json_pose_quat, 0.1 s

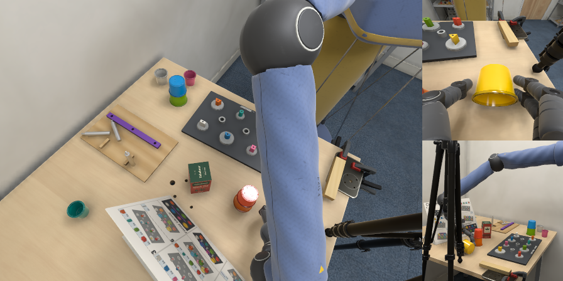R 686 -379 46, -55 48 -68, 65 76 1, 83, tips 0 -53 176, 15 52 178, -15 52 178. Base. Camera 831 -669 783, -49 4 -87, -4 100 7
{"arm": {"position": [0.686, -0.379, 0.046], "rotation": [0.373, -0.313, -0.862, -0.143], "gripper": 0.083, "thumb": [0.000, -0.053, 0.176], "index": [0.015, 0.052, 0.178], "middle": [-0.015, 0.052, 0.178]}, "base": [0.000, 0.000, 0.000]}

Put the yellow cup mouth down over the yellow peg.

{"arm": {"position": [0.685, -0.378, 0.045], "rotation": [0.349, -0.316, -0.872, -0.135], "gripper": 0.087, "thumb": [0.000, -0.057, 0.176], "index": [0.015, 0.055, 0.178], "middle": [-0.015, 0.055, 0.178]}}
